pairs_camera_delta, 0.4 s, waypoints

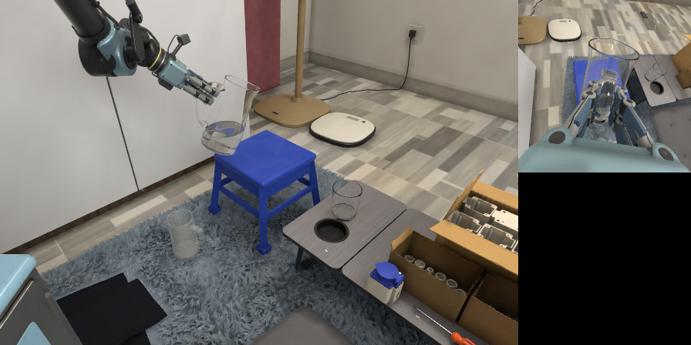R -136 -218 991, 70 38 60, 36 54 -76, 14. Camera 893, -2 -82 -57

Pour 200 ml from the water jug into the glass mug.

position x=-77 y=+51 z=-20 rotation rx=-1.9 ry=-1.4 rz=+6.9 grip=-14
